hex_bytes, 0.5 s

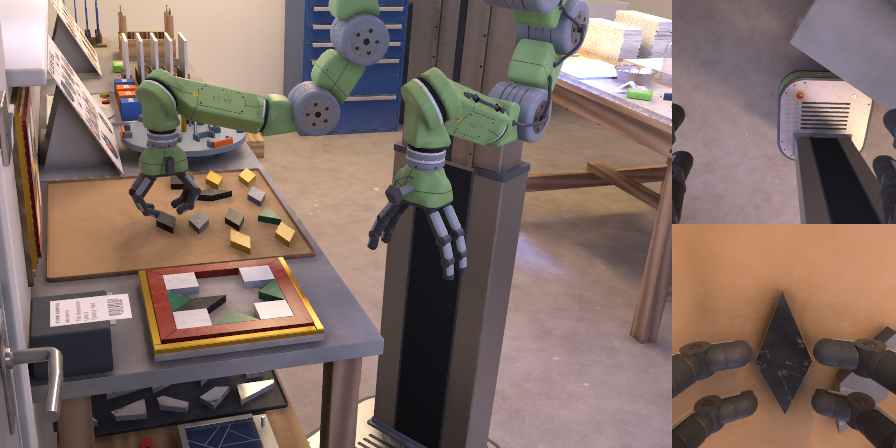R -322 651 1518, 0 100 0, 89 0 46, 35, tips 18 -26 131, 18 25 131, -18 25 131, -18 -26 131. L 155 544 1153, 0 100 0, -76 0 65, 126, tips 18 74 147, 18 -74 147, -18 -74 147, -18 74 147. Base. Camera 682, 2 40 92, 100 -5 0

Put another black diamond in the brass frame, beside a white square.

7FC8118107FF7E4809B91800800800800800800800800800800800800800800800800800800000800800800800800800800800800800800800800800800
